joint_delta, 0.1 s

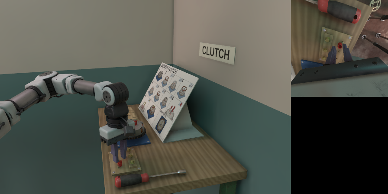R joints -48 99 82 123 78 92 5, 627 -100 44, 0 0 -100, -99 -15 0, 22. Torso joints 569. Base. Camera 345 -682 464, 53 79 -31, 82 -57 -2

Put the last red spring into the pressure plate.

R500497506501506496499500 B500500500
